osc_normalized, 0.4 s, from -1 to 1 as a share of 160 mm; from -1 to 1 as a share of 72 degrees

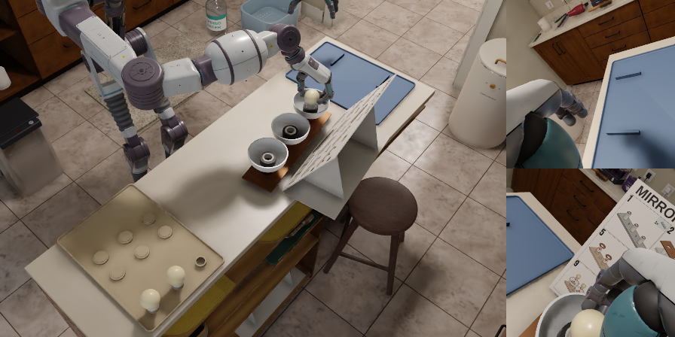R 688 355 137, -5 0 -100, 83 55 -4, 42, tips 21 25 153, 33 87 155, 8 87 155. L 383 613 194, 0 0 -100, -71 -71 0, 119, tips 22 22 148, 30 -138 149, 6 -138 150. Camera 1557 -551 1267, -50 38 -78, 60 80 0

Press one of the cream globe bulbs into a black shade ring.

[0.002, -0.001, 0.006, 0.000, 0.000, 0.000, 0.54, -0.009, -0.138, 0.039, 0.010, 0.066, 0.015, 0.002, 0.065, 0.023, 0.001, -0.001, 0.000, 0.000, 0.000, 0.000, -1.00, 0.000, 0.000, 0.000, 0.000, 0.000, 0.000, 0.000, 0.000, 0.000]
